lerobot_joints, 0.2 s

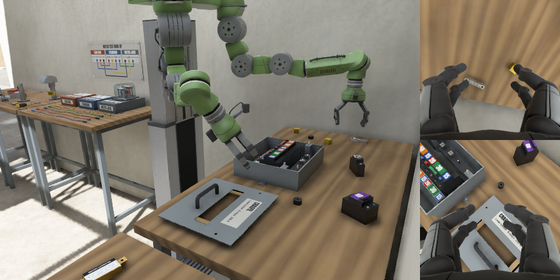R joints 41 -36 94 46 81 -127 54, 454 -335 152, 38 42 -82, 75 -67 0, 51, tips 19 -34 147, 18 34 147, -18 34 147, -18 -34 147. L joints 15 19 62 17 45 -122 42, 597 321 113, 0 -6 -100, -97 -25 2, 83, tips 19 50 147, 18 -50 147, -18 -49 147, -18 50 147. Torso joints 805. Base. Camera 853 -1060 485, -56 76 -32, 81 58 -4
{"right_j1.pos": 41.4, "right_j2.pos": -35.7, "right_j3.pos": 94.2, "right_j4.pos": 46.2, "right_j5.pos": 80.6, "right_j6.pos": -127.2, "right_j7.pos": 53.9, "right_grip.pos": 41, "right_thumb_x.pos": 18.6, "right_thumb_y.pos": -33.8, "right_thumb_z.pos": 146.6, "right_index_x.pos": 18.4, "right_index_y.pos": 33.6, "right_index_z.pos": 146.9, "right_middle_x.pos": -18.4, "right_middle_y.pos": 33.5, "right_middle_z.pos": 146.9, "right_ring_x.pos": -18.4, "right_ring_y.pos": -33.8, "right_ring_z.pos": 146.6, "left_j1.pos": 15.0, "left_j2.pos": 18.6, "left_j3.pos": 62.3, "left_j4.pos": 16.6, "left_j5.pos": 45.1, "left_j6.pos": -121.7, "left_j7.pos": 42.1, "left_grip.pos": 66, "left_thumb_x.pos": 18.9, "left_thumb_y.pos": 49.6, "left_thumb_z.pos": 146.5, "left_index_x.pos": 18.4, "left_index_y.pos": -49.9, "left_index_z.pos": 146.8, "left_middle_x.pos": -18.4, "left_middle_y.pos": -49.4, "left_middle_z.pos": 146.6, "left_ring_x.pos": -18.4, "left_ring_y.pos": 50.2, "left_ring_z.pos": 146.7, "t1.pos": 805.3, "forward.pos": 0.0, "left.pos": 0.0, "turn_left.pos": 0.0}

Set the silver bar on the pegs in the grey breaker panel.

{"right_j1.pos": 41.4, "right_j2.pos": -35.7, "right_j3.pos": 94.2, "right_j4.pos": 46.2, "right_j5.pos": 80.6, "right_j6.pos": -127.2, "right_j7.pos": 53.9, "right_grip.pos": 41, "right_thumb_x.pos": 18.5, "right_thumb_y.pos": -33.9, "right_thumb_z.pos": 146.6, "right_index_x.pos": 18.4, "right_index_y.pos": 33.7, "right_index_z.pos": 146.8, "right_middle_x.pos": -18.4, "right_middle_y.pos": 33.9, "right_middle_z.pos": 147.2, "right_ring_x.pos": -18.4, "right_ring_y.pos": -34.2, "right_ring_z.pos": 146.6, "left_j1.pos": 18.1, "left_j2.pos": 26.9, "left_j3.pos": 51.1, "left_j4.pos": 16.8, "left_j5.pos": 38.4, "left_j6.pos": -115.2, "left_j7.pos": 36.4, "left_grip.pos": 66, "left_thumb_x.pos": 18.8, "left_thumb_y.pos": 49.7, "left_thumb_z.pos": 146.5, "left_index_x.pos": 18.4, "left_index_y.pos": -50.3, "left_index_z.pos": 146.8, "left_middle_x.pos": -18.4, "left_middle_y.pos": -49.2, "left_middle_z.pos": 146.8, "left_ring_x.pos": -18.4, "left_ring_y.pos": 49.8, "left_ring_z.pos": 146.9, "t1.pos": 805.3, "forward.pos": -0.1, "left.pos": 0.0, "turn_left.pos": 0.0}
